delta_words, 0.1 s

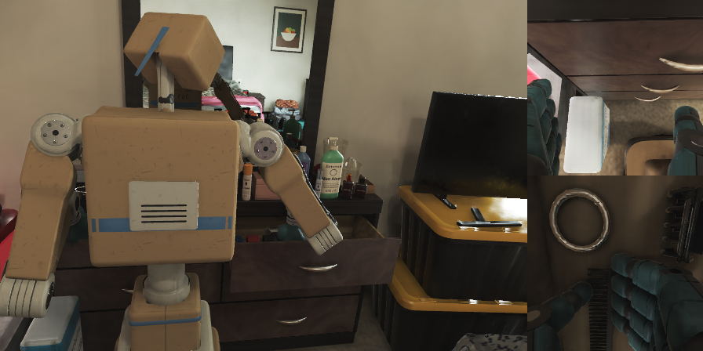R 170 840 1361, -1 100 0, -21 -1 98, 24, tips 0 -44 180, 43 6 183, 14 6 183, -14 6 183, -43 6 183. L -578 707 1174, -12 82 56, 98 1 20, 156, tips 0 97 180, 43 -93 183, 14 -93 183, -14 -93 183, -43 -93 183. Camera 868, 3 33 94, 100 -8 0

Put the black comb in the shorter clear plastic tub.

R up 1 close 7t500506499i500498499m500498499r500498499l500498499 L right 0t500500500i500500500m500500500r500500500l500500500
